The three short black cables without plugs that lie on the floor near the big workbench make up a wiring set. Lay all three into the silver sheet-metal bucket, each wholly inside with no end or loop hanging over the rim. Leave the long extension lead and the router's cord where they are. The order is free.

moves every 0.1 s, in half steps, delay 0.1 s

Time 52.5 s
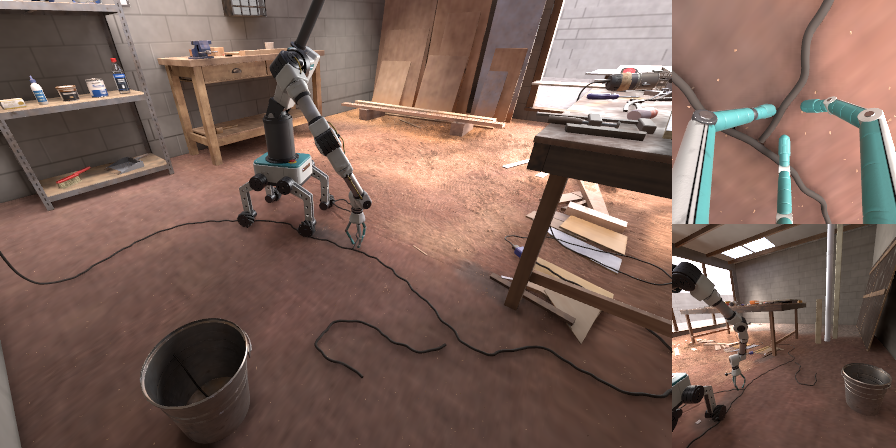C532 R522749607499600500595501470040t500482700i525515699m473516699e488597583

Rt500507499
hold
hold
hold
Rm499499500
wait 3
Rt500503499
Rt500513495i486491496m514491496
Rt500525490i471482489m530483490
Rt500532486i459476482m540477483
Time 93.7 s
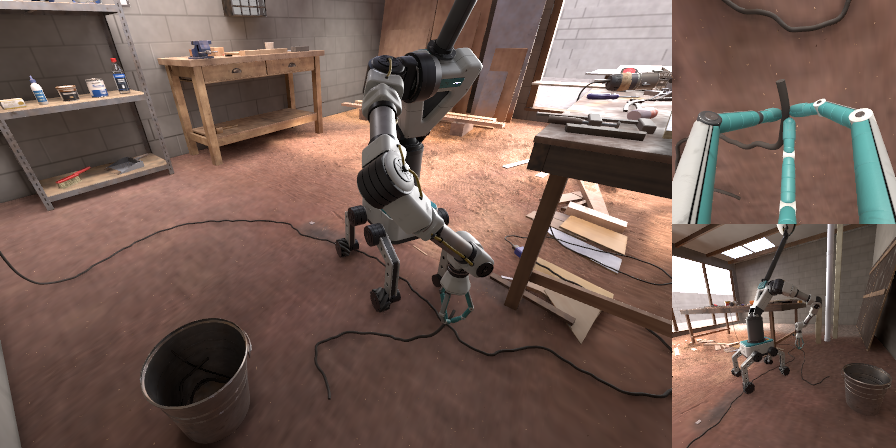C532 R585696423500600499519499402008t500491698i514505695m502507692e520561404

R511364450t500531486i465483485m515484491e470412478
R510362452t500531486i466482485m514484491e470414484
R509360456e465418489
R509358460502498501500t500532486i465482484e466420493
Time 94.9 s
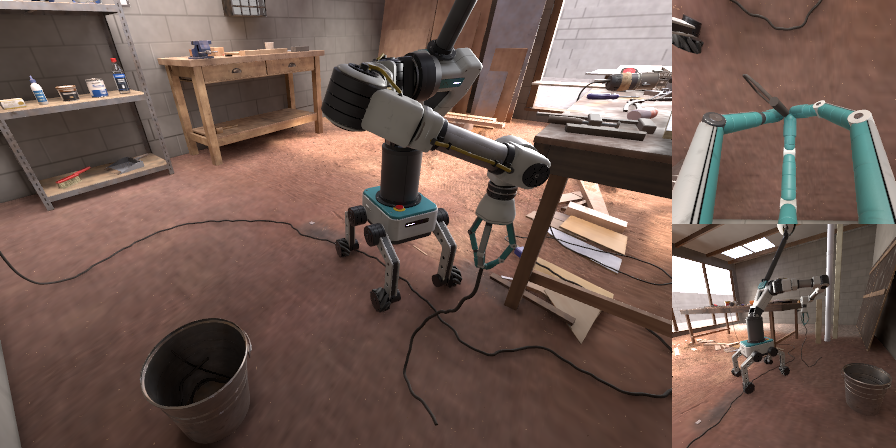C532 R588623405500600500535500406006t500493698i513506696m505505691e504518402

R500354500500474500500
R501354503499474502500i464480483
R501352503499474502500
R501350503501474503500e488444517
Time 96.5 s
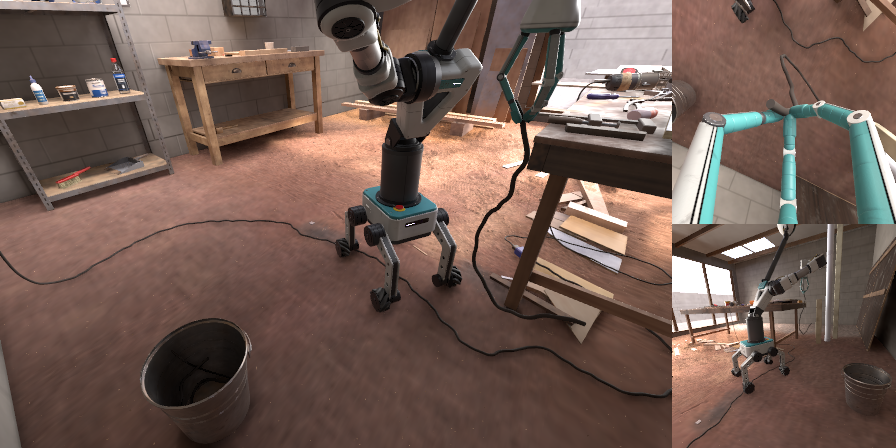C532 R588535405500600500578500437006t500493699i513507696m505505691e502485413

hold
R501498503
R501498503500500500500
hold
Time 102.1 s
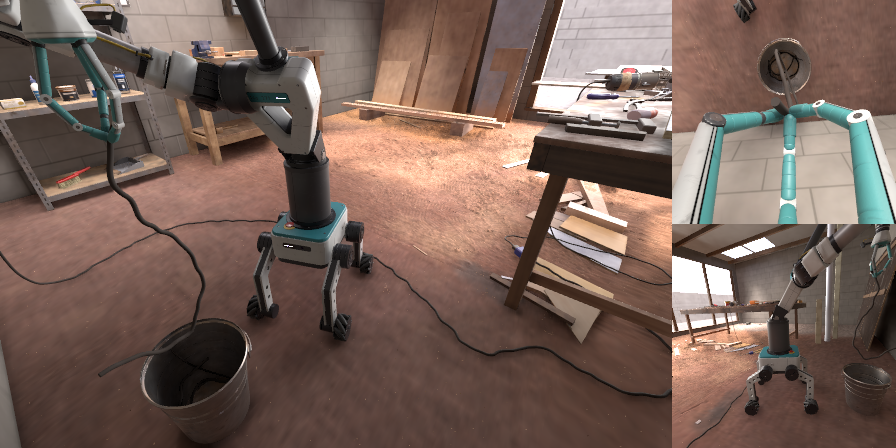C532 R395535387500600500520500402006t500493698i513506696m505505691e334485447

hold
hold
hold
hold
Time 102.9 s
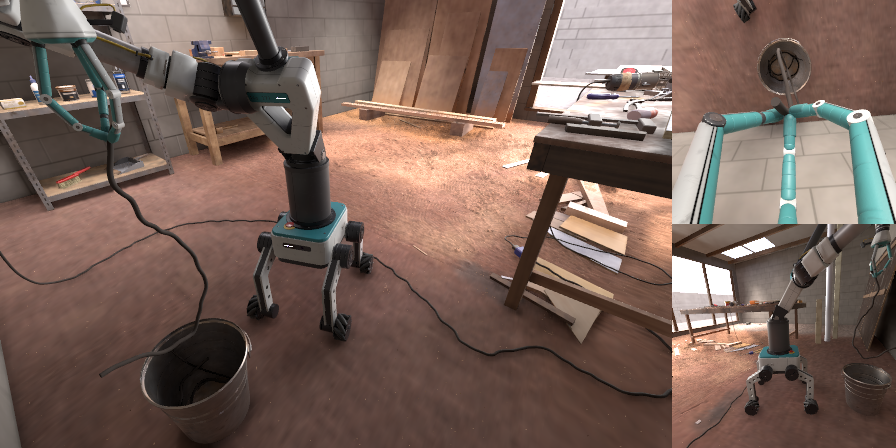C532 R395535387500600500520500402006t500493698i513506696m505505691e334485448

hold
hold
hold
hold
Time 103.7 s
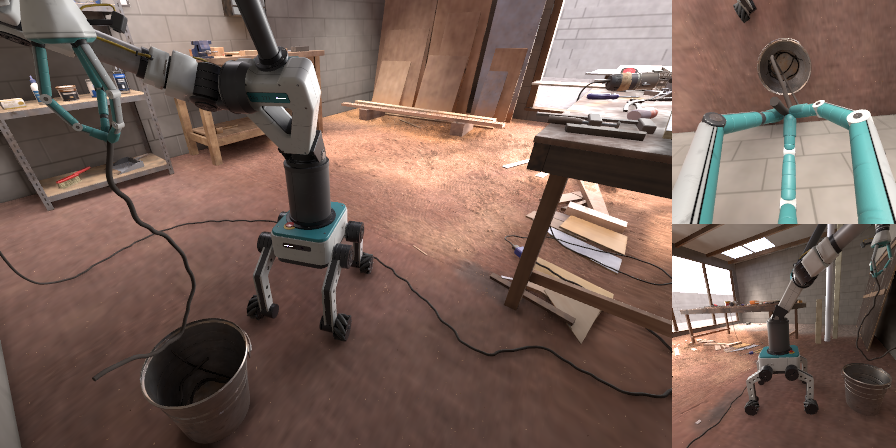C532 R395535387500600500520500402006t500493698i513506696m505505691e334485448

hold
hold
hold
hold
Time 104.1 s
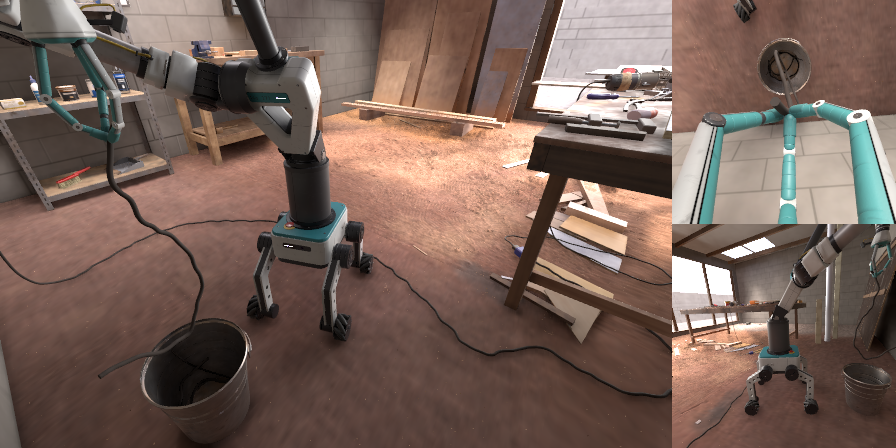C532 R395535387500600500520500402006t500493698i513506696m505505691e334485448

hold
hold
R503518503
R505540503
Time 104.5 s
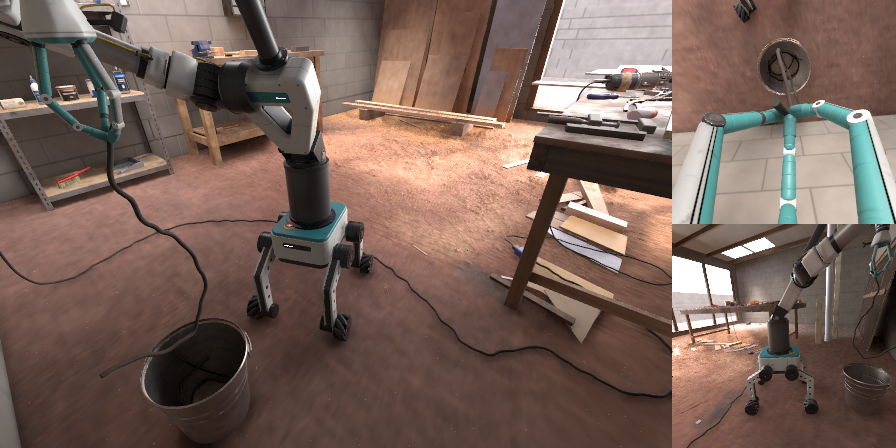C532 R395535387500600500520500402006t500493698i513506696m505505691e334485447

R505564505
R505574505e483534499
R508586506e481536499
R508594508
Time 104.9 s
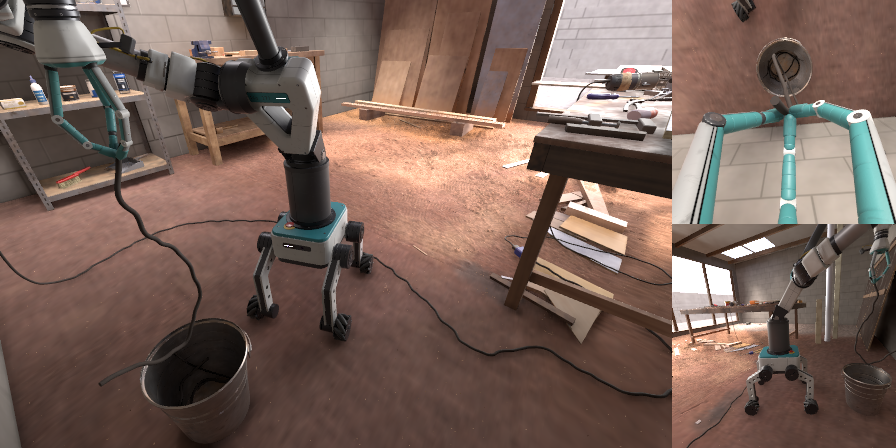C532 R396548387500600500520500402006t500493698i513506696m505505691e332490447

R507608509
R507618509e478556496
R507628509e481558493
R507632509e487556489
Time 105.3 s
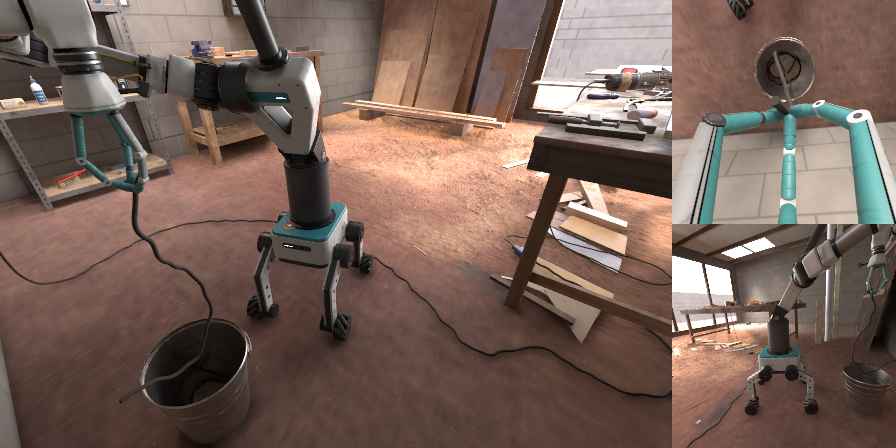C532 R397569388500600500520500402006t500493699i513506696m505505691e329498446

R507636509e485562490
R505638509e490562486
R505640511
R505638511
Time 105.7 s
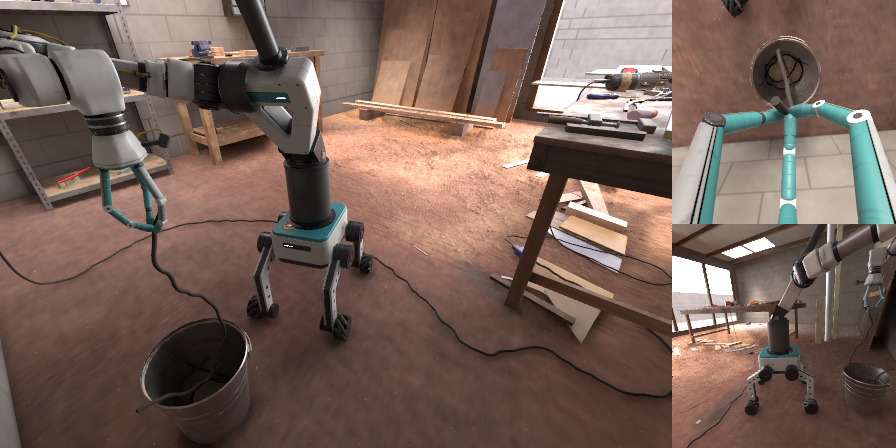C532 R397590389500600500520500402006t500493699i513506696m505505691e327508443

R507638510
R509638510500506500500e502568479
R519636509500536500500e514566467
R531630506498572501500e522566459
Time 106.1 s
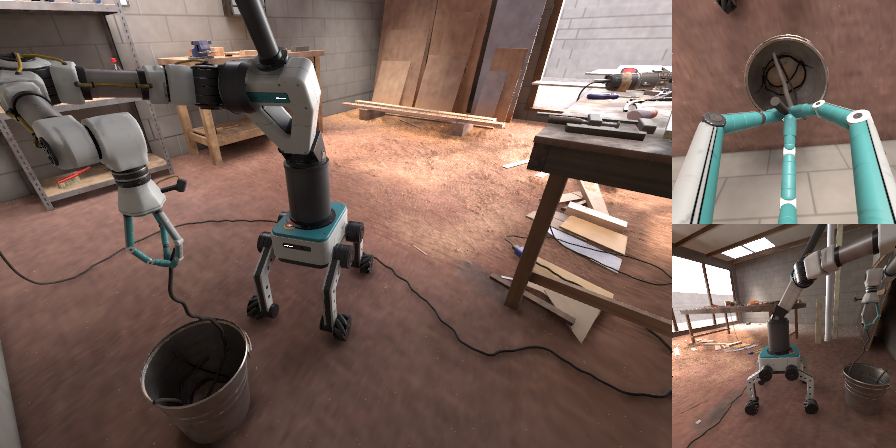C532 R398618391500600501514501401006t500493699i513506697m505505691e328519439

R543616498498604501500e530568452
R548600486498618501500e536566450
R547588474498624501500e540566451
R540586464498626501500e539568456
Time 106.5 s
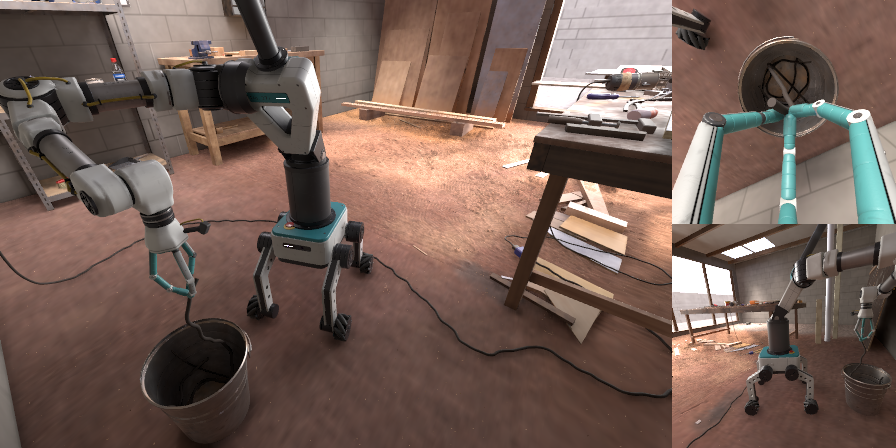C532 R405635390500600501460500408006t500493699i514506696m506505691e335530429

R529586454498628501500e537570462
R517586449498628501500e536570471
R503586445498626501500e530570481
R489588445498626501500e524570491
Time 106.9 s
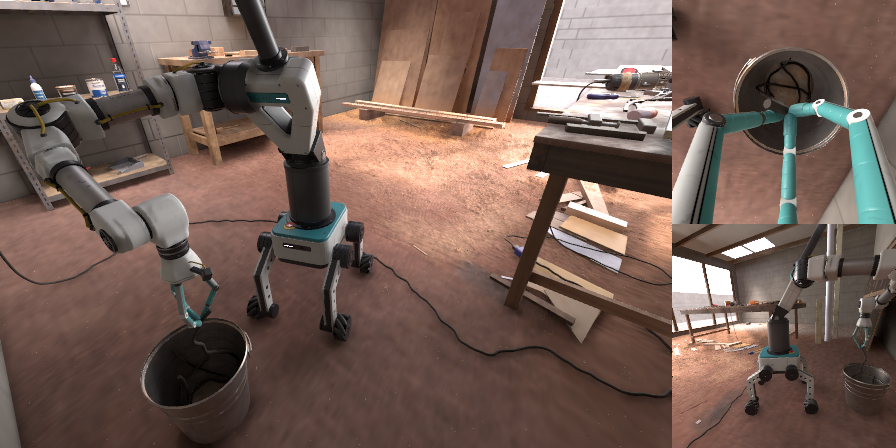C532 R409652381500600501405500470007t500493698i514505696m507505690e341542423

R473588449495626497500e514568504
R461588459495628495500
R451586472493628496500
R446588484493628496500i461482482m510485492
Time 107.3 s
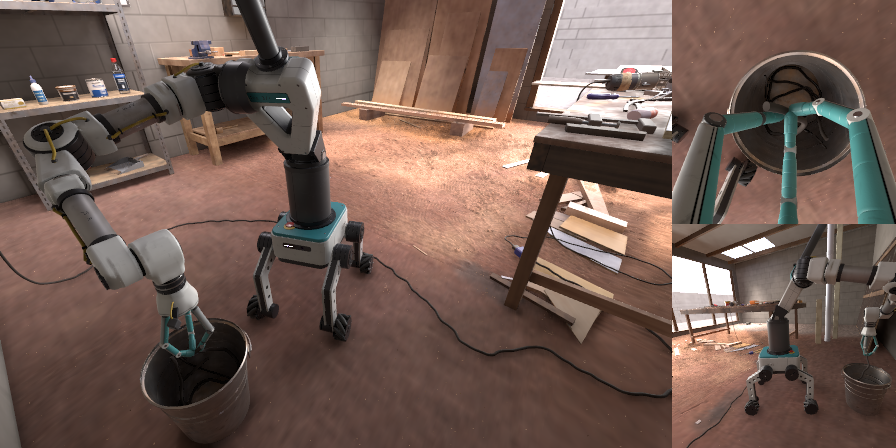C532 R405666373501600499406501535009t500494698i515504696m510503689e343553425

R445588495491626496500
R446588507489626497500m508486494
R449586517489626499500m508487495e494556537
R453586524489628499500e501556533
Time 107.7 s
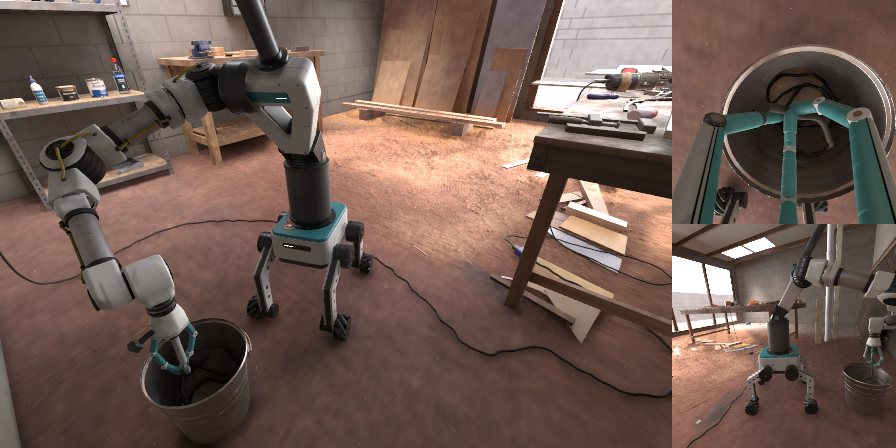C532 R394683372499600493464507593010t500494698i517504697m512501687e341563431

R461586530488628501500
R468588534490628503500t500532485
R475588536493626504500t500531485i457483479m507487494
R476588534493626504500t500521490i459488480m507485495
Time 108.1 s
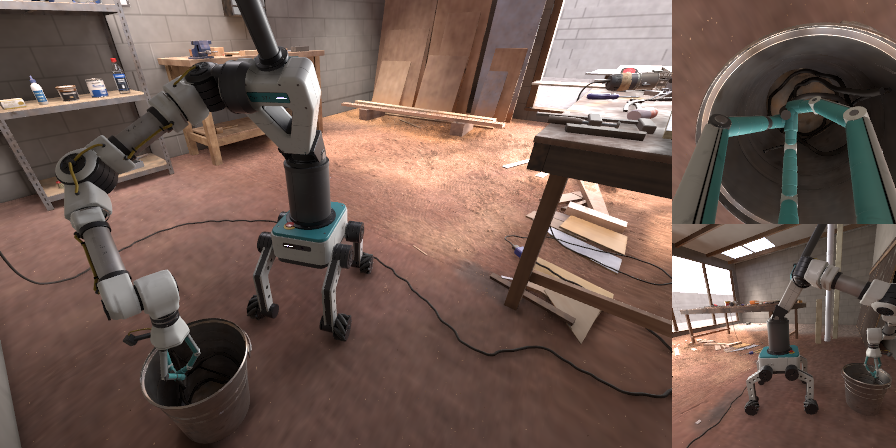C532 R387698376491599491538512592012t500508693i511493695m515504687e344573436

R479586535495626504500t500520491i463493484e540570518
R483586536494628502500e544568517
R490586538496628501500i463492484m508482494
R495588541496626501500t500521490m508482493
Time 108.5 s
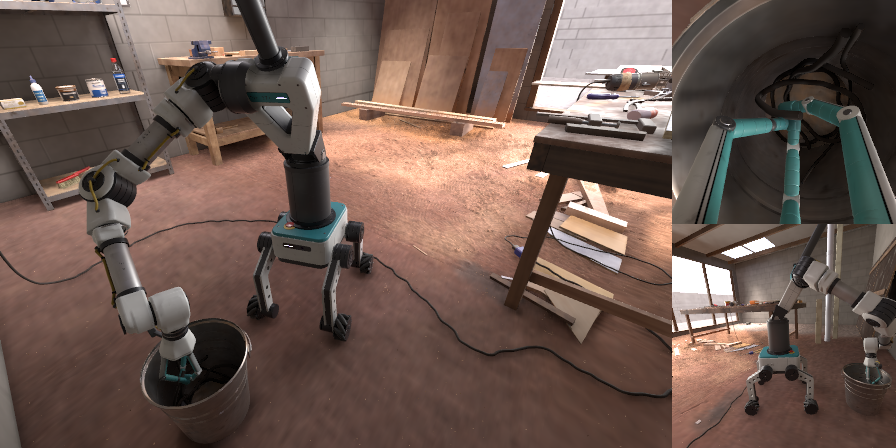C532 R384713382485599497591515540012t500509694i510492694m515505688e351585439

R502588543498622501500
R504586543498618501500i463492483m509481492
R509580539498610501500t500520490
R512574534498600501500
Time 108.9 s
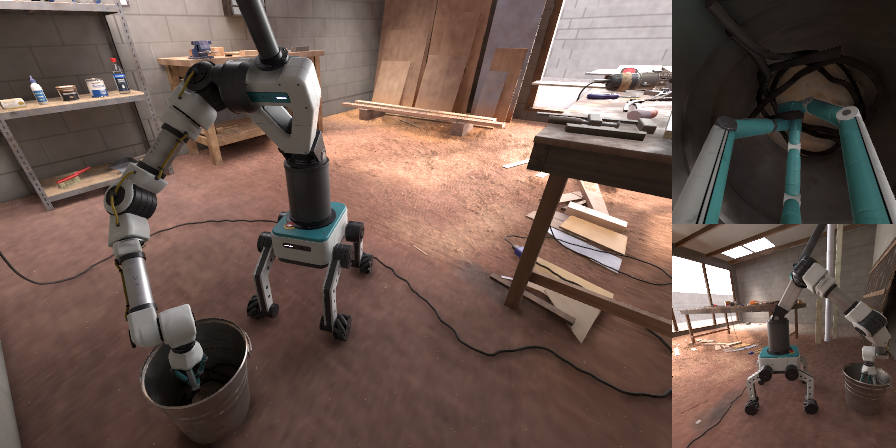C532 R385726388486599505597515479015t500511693i510493694m517506688e360595442

R512564528500586500500i462491483
R512552520500570500500t500519490
R512532511500544500500m508480492
R509514504499522498500t500520490
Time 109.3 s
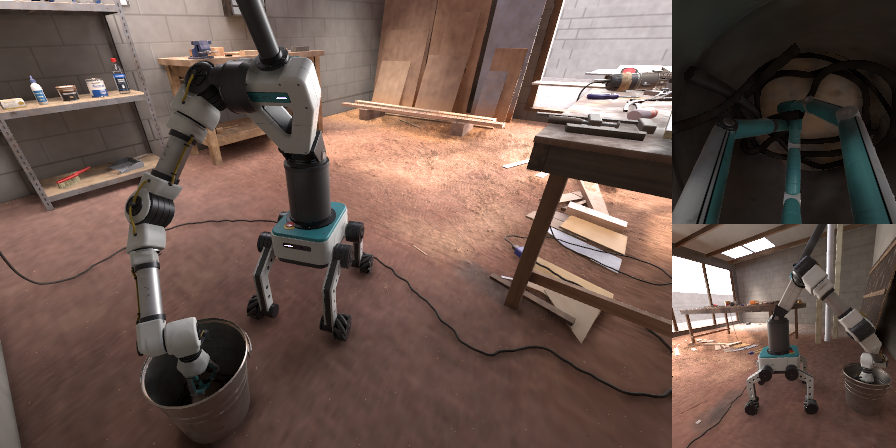C532 R386737393489599511575516435015t500511693i510491694m517505688e368602443

Ri462493483
R504498499499502498500
Ri461492483
hold
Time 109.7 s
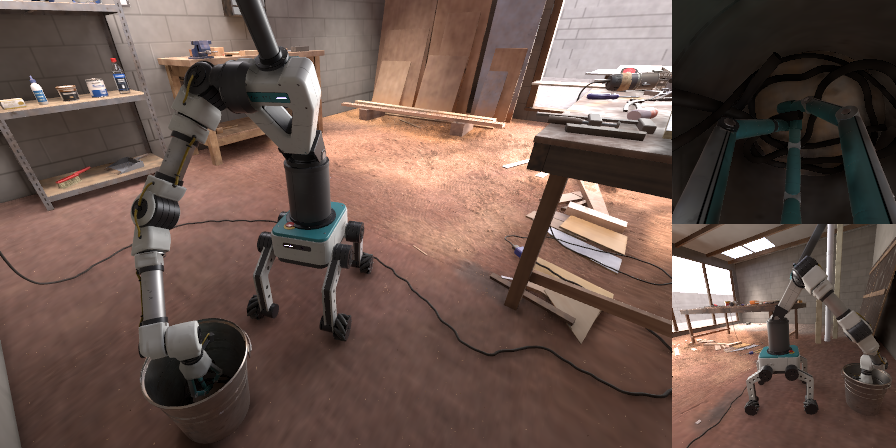C532 R387738394490599512571516431016t500512694i510491694m518505688e369602443

R501496502500500500500
Rt500520489
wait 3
Rt500518490i464490484m509484492
Rt500502498i478498493m496491500
Rt500476504i500511502m475504508
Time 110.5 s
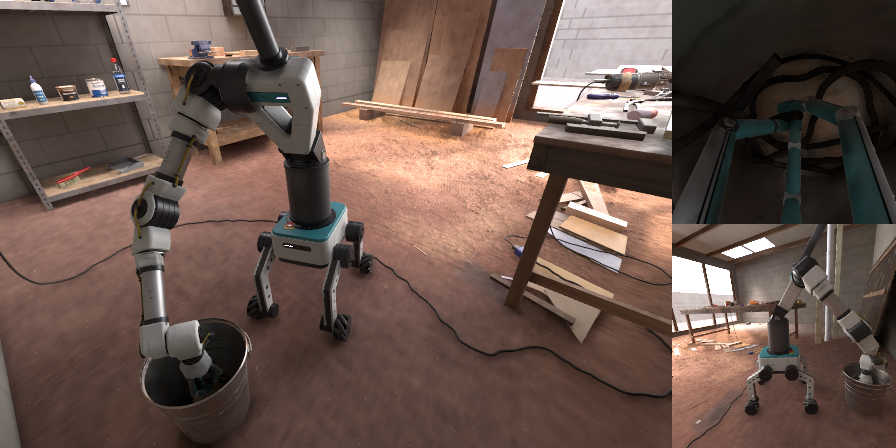C532 R387738394489599512570516431016t500511694i511491694m518505688e369602443

Rt500462506i514519505m462511511
Rt500461507i516522505m462512511
Rt500458507i515525503m465510510
Rt500477501i504509500m489501501
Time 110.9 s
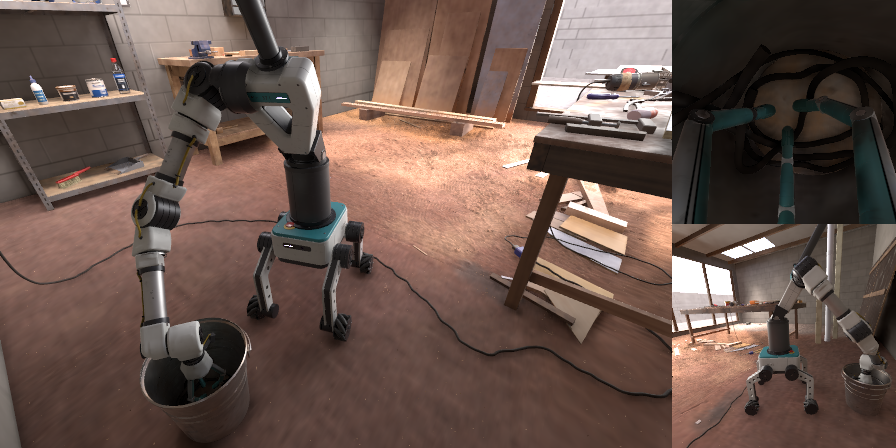C532 R388738394490599512571516431045t500470699i527514700m479515699e369602443

R496496501i498502500
R502496499
R517492493497498497500t500496501
R536488488494498493500t500499501
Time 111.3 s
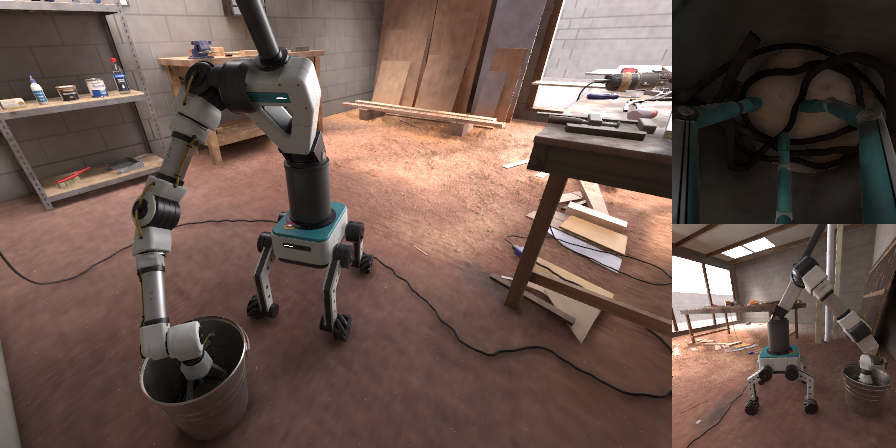C532 R389738393490599512571515431049t500462699i524514699m476514699e370602443

R555484482488498489500t500502501
R562472478486500487500t500505500
R548446480484500486500t500509499
R529416484484500488500t500508499
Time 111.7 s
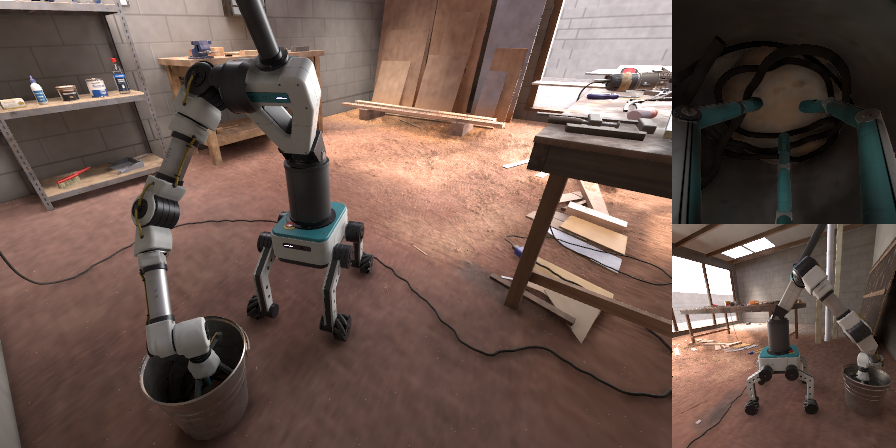C532 R398734390497600505572505430046t500467700i524514700m476514699e367602445

R507388488
R495372489
R487364491499500498500t500501500
R486360494e433442504
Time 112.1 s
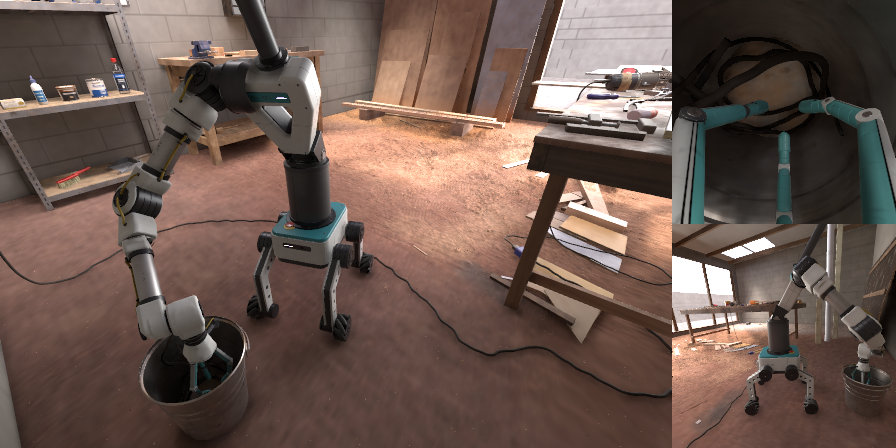C532 R399714387500600499572499430042t500472699i524514700m476514699e352594449

R488360495e438442501
R493358496e446442499
R493358496e452444499
R493356496e458444499
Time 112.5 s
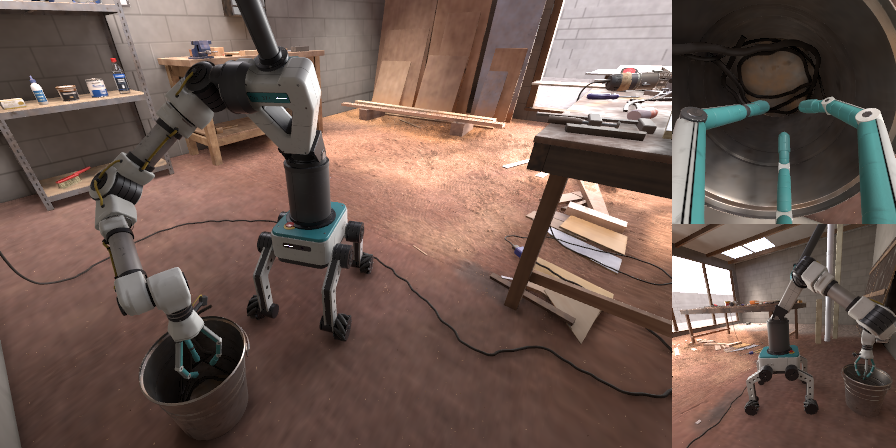C532 R397690386501600499572499430042t500473699i524514700m476514699e341584449

R493358496e462446496
R493360496e465448495
R493366498e469450494
R495374497e476452494
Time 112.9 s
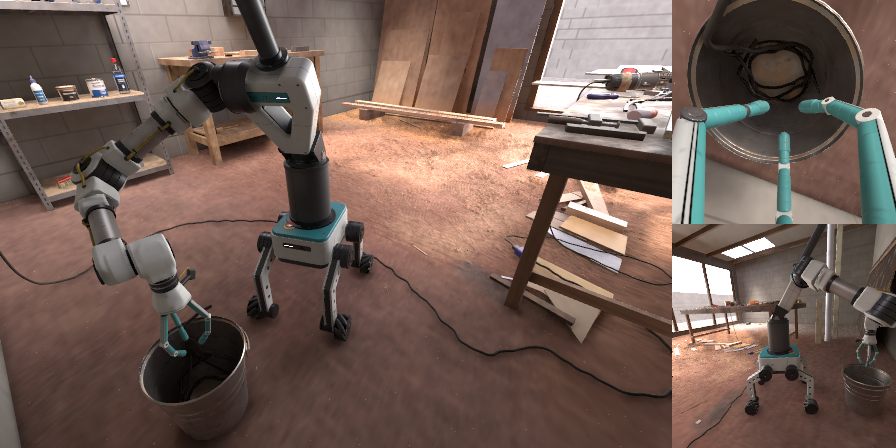C532 R395666385501600499572499430042t500473699i524514700m476514699e335574449

R495386497e482460495
R495400497e486472496
R495412497e491482498
R498428499e496490499
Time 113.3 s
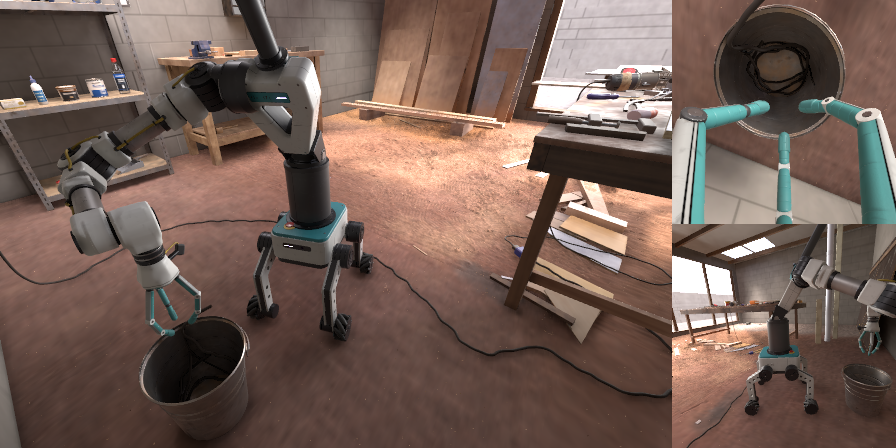C532 R394648385501600499572499430042t500473699i524514700m476514699e331568449

R500454500
R500478500
hold
hold
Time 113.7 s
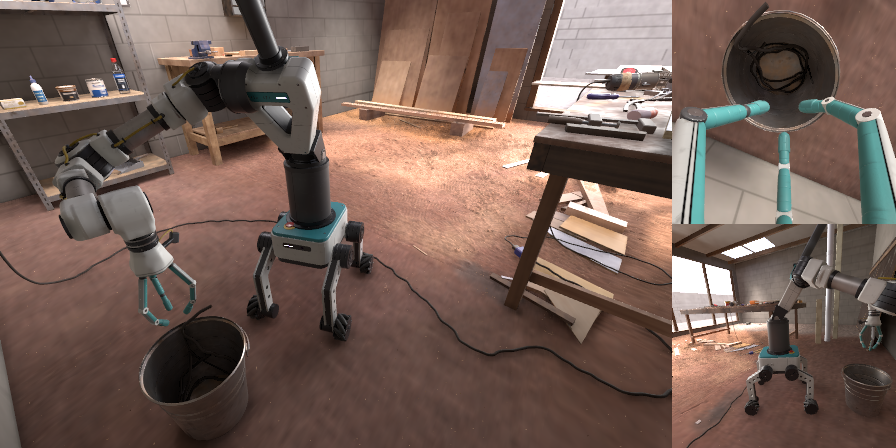C532 R394642385501600500572499430042t500473699i524514700m476514699e331567449

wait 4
R502496499
hold
hold
hold
R495510518503504495500t500496500i504502500m496502500
R488522537506510490500
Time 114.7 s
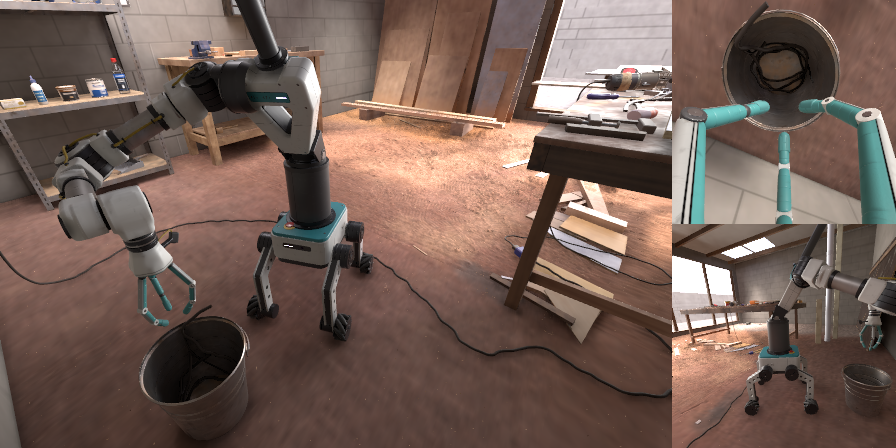C532 R394642384501600500572499430042t500473699i524514700m476514699e331567449

R478536556512516484500
R476540563515522479500
R474544563518526476500
R474542563518526474500
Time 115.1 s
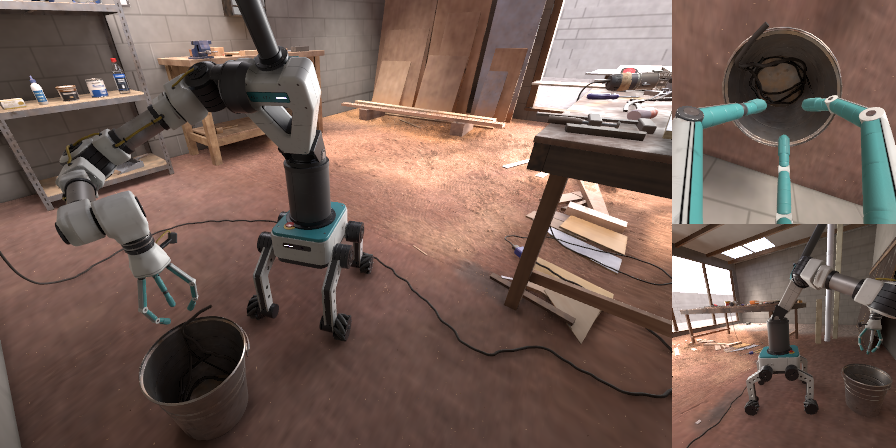C532 R391648394511599506564498423050t500469699i528516700m473516699e327569460

R476542561518526474500
R476542561518526474500
R476542561518526476500
R474542561516524477500
